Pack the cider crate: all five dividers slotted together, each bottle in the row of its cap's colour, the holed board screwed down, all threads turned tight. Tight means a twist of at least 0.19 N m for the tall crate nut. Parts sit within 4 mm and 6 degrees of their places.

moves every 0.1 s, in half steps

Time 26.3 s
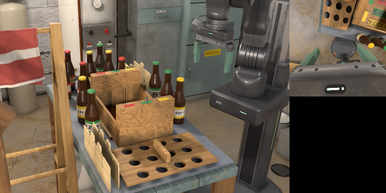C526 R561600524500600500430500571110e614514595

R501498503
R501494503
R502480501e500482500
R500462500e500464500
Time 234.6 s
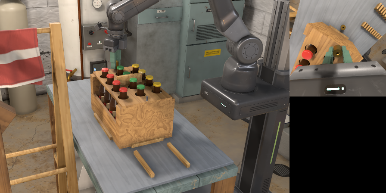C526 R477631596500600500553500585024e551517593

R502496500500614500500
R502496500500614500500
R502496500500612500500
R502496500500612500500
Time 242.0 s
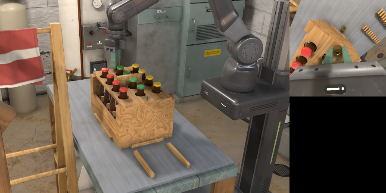C526 R477631596500600500544500590023e551517593

R502496500500614500500
R502496500500612500500
R502496500500612500500
R502496500500614500500
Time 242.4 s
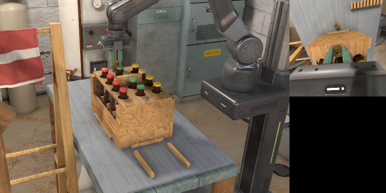C526 R477631595500600500596500527023e551517593

R502496500500614500500
R502496500500614500500
R502496500500614500500
R502496500500614500500
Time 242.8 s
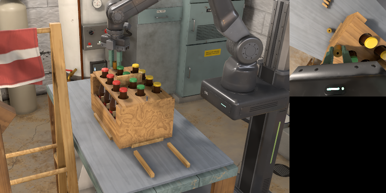C526 R476631596500600500584500446023e551517593

R502496500500614500500
R502496500500606500500
R502496500500566500500
R502496500500524500500
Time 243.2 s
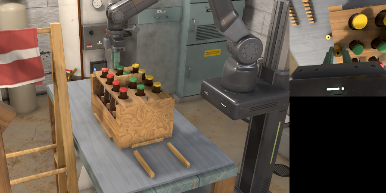C526 R476631596500600500539500408023e551517593

hold
hold
R502496500500500502510
hold
R502496500500500500500
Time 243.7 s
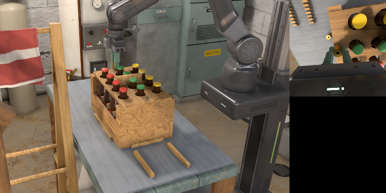C526 R476631596500600500538500408023e551517593

hold
hold
hold
R504500501500492500500
